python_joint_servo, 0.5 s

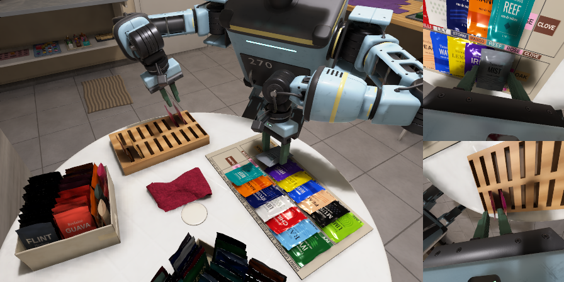R joints 121 49 -75 111 106 -102 3, 451 -208 119, -23 12 -97, 85 -46 -26, 19. L joints 127 35 -95 123 84 -93 60, 431 143 41, 6 13 -99, -47 -87 -14, 63. Torso joints 255. Base. Camera 991 267 570, -64 -39 -66, -52 85 0
right.servo_j([2.107, 0.851, -1.301, 1.936, 1.850, -1.776, 0.057])
right.gripper.move(0.019)
left.servo_j([2.213, 0.619, -1.662, 2.153, 1.465, -1.622, 1.041])
left.gripper.move(0.063)
torso.move(0.255)
base.move(0.000, 0.000, 0.000)

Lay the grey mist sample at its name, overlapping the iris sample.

right.servo_j([2.048, 0.864, -1.321, 1.976, 1.796, -1.728, 0.056])
right.gripper.move(0.006)
left.servo_j([2.179, 0.617, -1.685, 2.148, 1.418, -1.603, 1.043])
left.gripper.move(0.078)
